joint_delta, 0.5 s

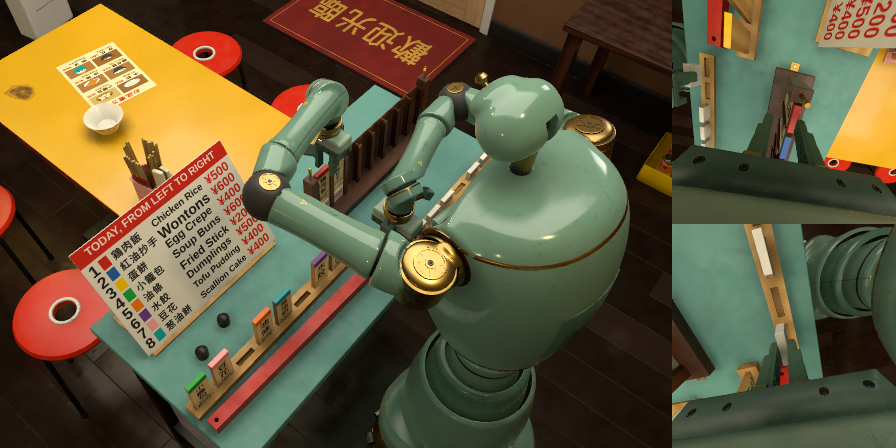R joints 87 -3 -97 111 -137 107 -18, 285 78 888, 0 0 -100, -99 -15 0, 11. L joints 111 28 -97 97 133 -107 22, 494 111 1015, 1 2 -100, 99 17 1, 31. Torso joints 297. Base. Camera -263 747 2119, 45 -39 -80, -66 -75 1

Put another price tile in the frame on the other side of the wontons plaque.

R557695537628553513419489 L522656488680498501524500
